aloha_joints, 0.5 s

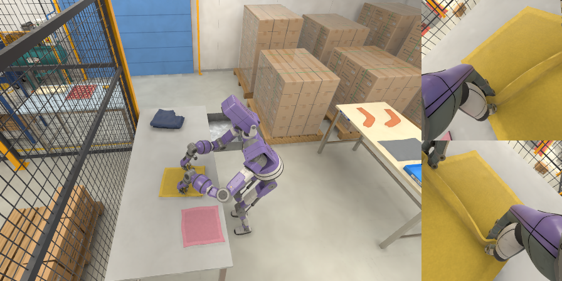R joints 50 12 -26 95 16 -92 17, 516 -102 835, -25 -4 -97, 95 16 -25, 1, tips 15 40 123, 21 57 125, 4 54 124, -13 55 122. L joints 74 31 -63 88 43 -74 39, 543 112 835, -25 4 -97, -95 18 25, 0, tips 12 -42 122, 21 -55 125, 4 -58 125, -13 -52 121. Torso joints 456. Base. Camera 465 1112 2262, -8 -73 -68, -99 11 1
[1.288, 0.550, -1.102, 1.530, 0.757, -1.294, 0.680, 0.00, 0.012, -0.042, 0.122, 0.021, -0.055, 0.125, 0.004, -0.058, 0.125, -0.013, -0.052, 0.121, 0.874, 0.211, -0.447, 1.651, 0.284, -1.609, 0.300, 0.01, 0.015, 0.040, 0.123, 0.021, 0.057, 0.125, 0.004, 0.054, 0.124, -0.013, 0.055, 0.122, 0.456, 0.000, 0.000, 0.000]

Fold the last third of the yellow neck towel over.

[1.282, 0.579, -1.084, 1.595, 0.703, -1.259, 0.711, 0.25, 0.015, -0.026, 0.125, 0.021, -0.068, 0.125, 0.004, -0.068, 0.125, -0.013, -0.069, 0.121, 0.857, 0.221, -0.436, 1.717, 0.251, -1.569, 0.326, 0.26, 0.015, 0.025, 0.124, 0.021, 0.069, 0.126, 0.004, 0.070, 0.125, -0.012, 0.070, 0.121, 0.456, 0.000, 0.000, 0.000]
